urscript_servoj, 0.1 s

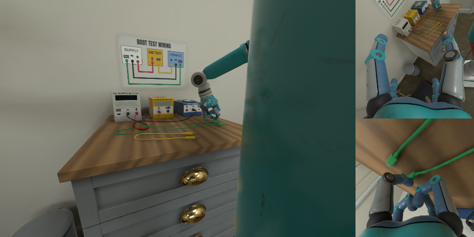R joints 64 108 -85 99 86 -83 47, 281 -673 17, -27 -33 -91, 76 -65 1, 12, tips 0 -13 111, 7 0 74, 0 13 111, -5 0 74. L joints 87 58 -15 106 -68 86 -65, 385 127 428, 26 -79 -55, -87 -45 23, 126, tips 0 73 123, 73 0 123, 0 -73 123, -73 0 123. Torso joints 406. Base. Head -58 13. Camera 127 -79 156, 52 -83 -23, -85 -53 0
servoj([1.1138, 1.8906, -1.4845, 1.7235, 1.5092, -1.4403, 0.8233]) # right
rq_move(230) # right
set_thumb([0.000, -0.013, 0.111]) # right
set_index([0.007, 0.000, 0.074]) # right
set_middle([0.000, 0.013, 0.111]) # right
set_ring([-0.005, 0.000, 0.074]) # right
servoj([1.5168, 1.0127, -0.2610, 1.8460, -1.1945, 1.4945, -1.1304]) # left
rq_move(0) # left
set_thumb([0.000, 0.073, 0.123]) # left
set_index([0.073, 0.000, 0.123]) # left
set_middle([0.000, -0.073, 0.123]) # left
set_ring([-0.073, 0.000, 0.123]) # left
set_torso([0.406])
set_base([0.000, 0.000, 0.0000])
set_head([-1.0113, 0.2302])

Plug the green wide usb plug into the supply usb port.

servoj([1.1110, 1.8768, -1.4854, 1.7036, 1.5075, -1.4356, 0.8172]) # right
rq_move(228) # right
set_index([0.091, 0.000, 0.112]) # right
set_middle([0.000, 0.014, 0.112]) # right
set_ring([-0.095, 0.000, 0.110]) # right
servoj([1.5179, 1.0110, -0.2628, 1.8445, -1.1956, 1.4944, -1.1308]) # left
set_head([-1.0098, 0.2303])
